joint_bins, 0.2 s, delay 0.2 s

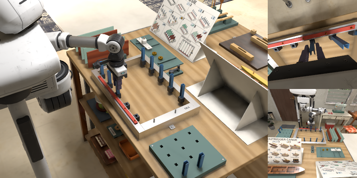R joints -91 90 84 133 86 94 138, 557 143 96, 0 0 -100, 1 100 0, 23. Torso joints 609. Base. Camera 87 -824 992, 38 66 -65, 86 -50 0

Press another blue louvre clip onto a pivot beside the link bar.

130 135 114 125 114 134 128 56 128 128 128 128
